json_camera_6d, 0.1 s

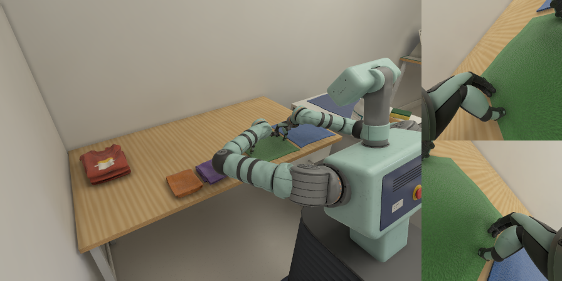R 379 -19 1331, 3 83 56, -49 -48 73, 35, tips 13 16 104, 18 64 105, 3 63 105. L 191 45 1249, 3 83 56, 49 48 -73, 35, tips 13 -15 104, 18 -63 105, 3 -63 105. Base. Camera 1523, -4 -84 -55
{"right": {"position": [0.379, -0.019, 1.331], "rotation": [-0.872, 0.297, -0.388, -0.488, -0.479, 0.730], "gripper": 0.035, "thumb": [0.013, 0.016, 0.104], "index": [0.018, 0.064, 0.105], "middle": [0.003, 0.063, 0.105]}, "left": {"position": [0.191, 0.045, 1.249], "rotation": [0.874, -0.294, 0.387, 0.485, 0.478, -0.732], "gripper": 0.035, "thumb": [0.013, -0.015, 0.104], "index": [0.018, -0.063, 0.105], "middle": [0.003, -0.063, 0.105]}, "base": [0.000, 0.000, 0.000]}

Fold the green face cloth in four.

{"right": {"position": [0.379, -0.017, 1.334], "rotation": [-0.872, 0.298, -0.388, -0.488, -0.477, 0.731], "gripper": 0.037, "thumb": [0.012, 0.015, 0.105], "index": [0.018, 0.064, 0.105], "middle": [0.003, 0.064, 0.106]}, "left": {"position": [0.191, 0.047, 1.251], "rotation": [0.874, -0.294, 0.386, 0.485, 0.477, -0.733], "gripper": 0.037, "thumb": [0.012, -0.014, 0.105], "index": [0.018, -0.063, 0.105], "middle": [0.004, -0.064, 0.105]}, "base": [0.000, 0.000, 0.000]}
